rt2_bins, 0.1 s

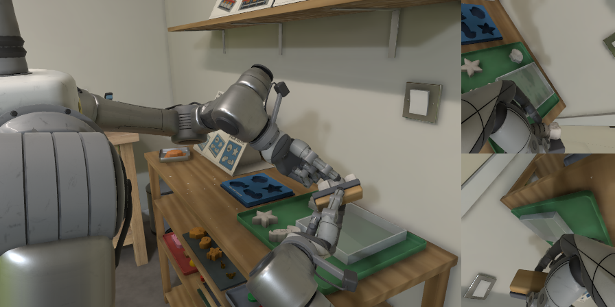R 538 -176 188, 76 26 60, 50 34 -79, 19, tips 15 28 133, 18 77 136, 7 49 68, -11 46 61. L 558 -140 217, 38 -83 -42, -57 -56 60, 16, tips 15 -28 133, 17 -71 135, 7 -48 68, -11 -47 60. Base. Camera 55 -554 480, 51 80 -31, 83 -55 -4

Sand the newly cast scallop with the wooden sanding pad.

0 128 128 128 128 128 128 245 128 128 128 128 128 128 128 128 128 128 128 128 121 133 125 128 128 128 254 128 128 128 128 128 128 128 128 128 128 128 128 128 128 128
